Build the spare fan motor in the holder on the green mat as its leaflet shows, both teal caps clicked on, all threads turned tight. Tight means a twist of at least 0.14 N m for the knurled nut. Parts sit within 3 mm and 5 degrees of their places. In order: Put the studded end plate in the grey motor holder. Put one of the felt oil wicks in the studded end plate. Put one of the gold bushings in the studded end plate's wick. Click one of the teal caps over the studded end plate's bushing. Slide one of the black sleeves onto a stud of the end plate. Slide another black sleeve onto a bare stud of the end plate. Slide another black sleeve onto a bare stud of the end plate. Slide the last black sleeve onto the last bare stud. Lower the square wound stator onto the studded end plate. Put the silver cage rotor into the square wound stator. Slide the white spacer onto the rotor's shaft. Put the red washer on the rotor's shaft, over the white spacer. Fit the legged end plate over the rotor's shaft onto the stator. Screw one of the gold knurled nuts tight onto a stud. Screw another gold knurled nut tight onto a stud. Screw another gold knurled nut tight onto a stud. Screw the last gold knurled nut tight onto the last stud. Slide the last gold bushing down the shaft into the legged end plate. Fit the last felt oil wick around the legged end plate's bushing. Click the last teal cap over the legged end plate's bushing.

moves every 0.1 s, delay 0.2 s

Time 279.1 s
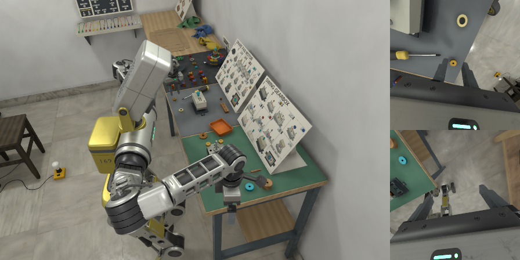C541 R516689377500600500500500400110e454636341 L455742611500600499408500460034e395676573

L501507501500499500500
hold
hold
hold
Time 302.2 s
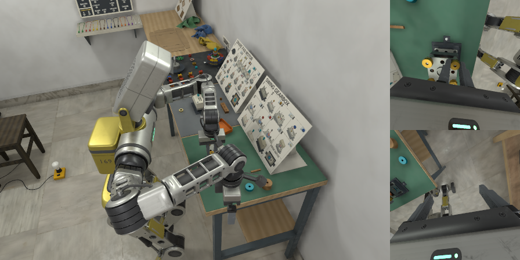C541 R516688377500600500500500400110e454636341 L506729470500600500400500502020e501682541

L500501500500555501500
L500501500500555501500
L500501500500555500500
L500501500500555500500
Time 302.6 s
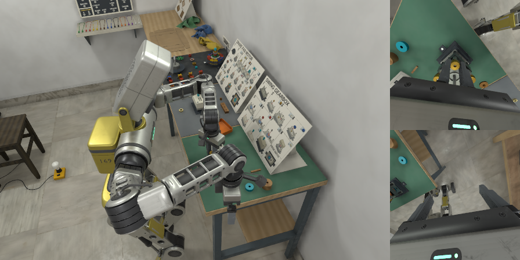C541 R516689377500600500500500400110e454636341 L506729470500600500435500576020e500682542

L500501500500555500500
L500501500500555500500
L500501500500555500500
L500501500501555500500
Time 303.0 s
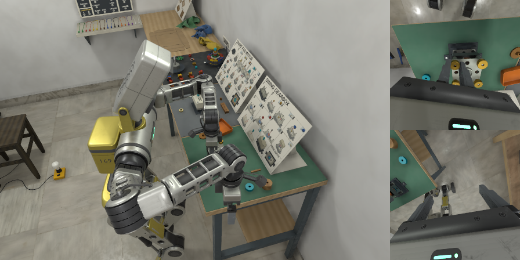C541 R516689377500600500500500400110e454636341 L506729470500600500513500599020e500683542

L500501500501554500500
L500501500500549500500
L500501500500541500500
L500501500500524500500
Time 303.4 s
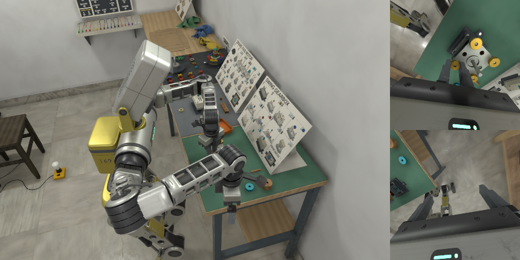C541 R516689377500600500500500400110e454636341 L506729470500600500581499558020e501683541

L500500500500508500500
hold
hold
L500500500500500500510
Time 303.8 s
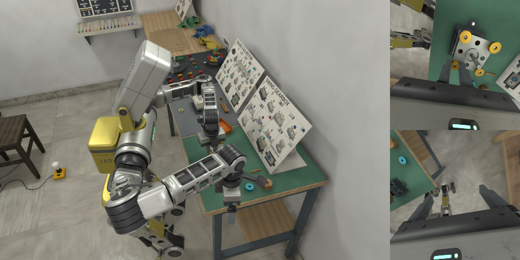C541 R516689377500600500500500400110e454636341 L506729470500600500595500531020e500683542

hold
hold
hold
L500500500500490500500
L500500500500473500500
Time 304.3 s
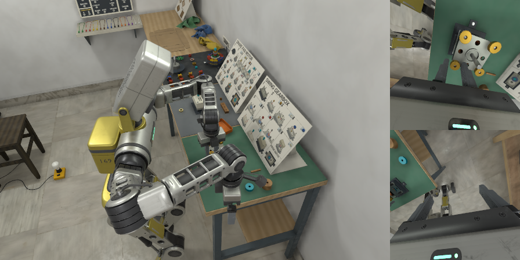C541 R516689377500600500500500400110e454636341 L506729470500600500595500531030e500683542

L500500500500459500500e500496501
L500500500500451500500
L500500500500447500500
L500501500500445500500
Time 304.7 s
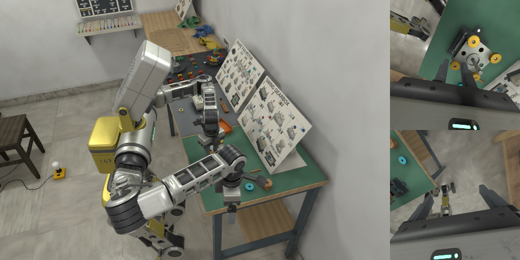C541 R516689377500600500500500400110e454636341 L506729470500600500578500563030e500683542

L500500500500445500500
L500500500500445500500
L500500500500445500500
L500500500500445500500
